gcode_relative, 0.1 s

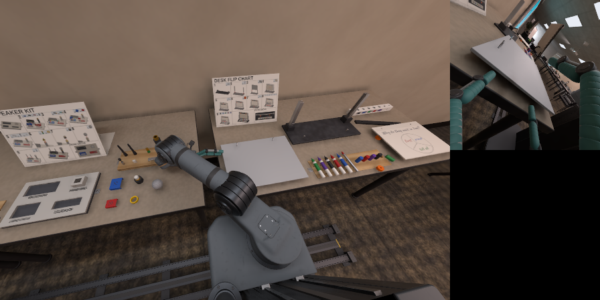R 464 91 54, -11 -99 -9, -1 -9 100, 128. Base. Camera 13 156 734, 60 -11 -79, -17 -98 0

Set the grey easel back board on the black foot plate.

G91 G1 X-1.1 Y-8.9 Z-1.1 A-0.1 B-0.2 C0.0 S127.6
